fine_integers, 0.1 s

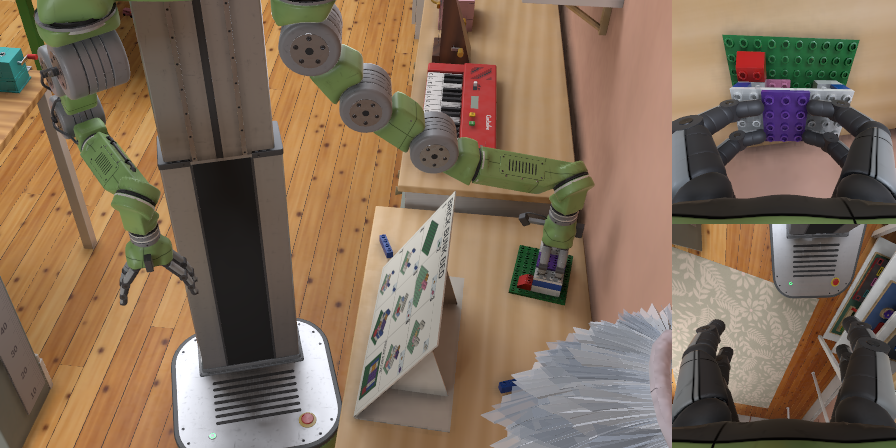R 157 -169 849, 1 0 -100, 0 100 0, 126, tips 18 -74 147, 18 74 147, -18 74 147, -18 -74 147. L 184 709 772, -3 1 -100, -88 48 3, 41, tips 19 30 131, 18 -28 128, -18 -28 129, -18 29 130. Base. Camera 1374 14 2109, -72 12 -68, 18 98 -2
15723,-16891,84941,8,31360,57,12610,1842,-7388,14666,1842,7367,14672,-1842,7367,14672,-1842,-7369,14671,18392,70906,77169,15933,-26899,-381,4123,1892,2972,13082,1842,-2751,12840,-1842,-2758,12894,-1842,2891,12958,0,0,0

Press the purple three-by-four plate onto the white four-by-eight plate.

15820,-16488,85052,5,31369,3,12610,1842,-7381,14668,1842,7362,14674,-1842,7362,14674,-1842,-7362,14674,18356,70677,77015,15882,-26801,-199,2636,1891,2422,12930,1842,-1853,12587,-1842,-1813,12638,-1842,1891,12653,-2,9,1
